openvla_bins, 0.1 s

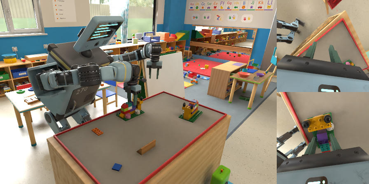R -39 63 1179, -1 92 38, 69 29 -66, 42. L 115 -112 1406, -2 93 38, 99 8 -13, 42. Base. Camera 598, 2 -92 -38

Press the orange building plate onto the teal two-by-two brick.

126 123 124 128 131 129 126 128 128 128 128 128 128 98 128 128 128
